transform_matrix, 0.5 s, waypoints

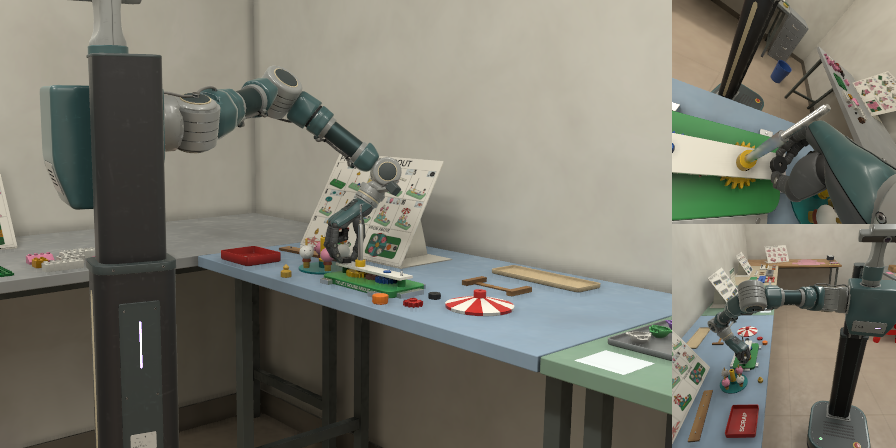R 159 -564 54, 1 -1 -100, 15 99 -1, 19, tips 16 30 124, 23 65 125, 6 62 125, -10 40 61, -21 40 55. Base. Camera -1556 308 424, 89 -44 -15, -44 -90 0
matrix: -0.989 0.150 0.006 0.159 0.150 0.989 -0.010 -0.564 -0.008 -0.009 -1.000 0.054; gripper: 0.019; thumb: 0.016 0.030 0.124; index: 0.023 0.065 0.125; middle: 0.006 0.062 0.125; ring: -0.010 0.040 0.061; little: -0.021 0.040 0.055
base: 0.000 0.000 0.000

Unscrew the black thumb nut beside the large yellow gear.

matrix: -0.654 -0.757 0.006 0.160 -0.757 0.654 -0.010 -0.563 0.004 -0.011 -1.000 0.054; gripper: 0.005; thumb: 0.015 0.050 0.117; index: 0.022 0.055 0.122; middle: 0.006 0.051 0.120; ring: -0.010 0.041 0.057; little: -0.021 0.041 0.052
